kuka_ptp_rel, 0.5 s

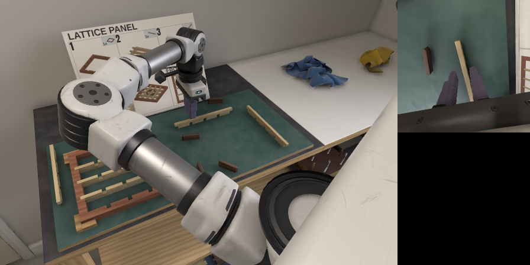R joints -19 107 94 96 73 85 -145, 700 -258 63, 0 0 -100, 94 -35 0, 22. Torso joints 583. Camera 233 204 567, 51 -55 -67, -72 -69 2

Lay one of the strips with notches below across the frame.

PTP_REL {A1 0.49, A2 -0.07, A3 0.13, A4 -0.33, A5 0.04, A6 0.11, A7 0.34}
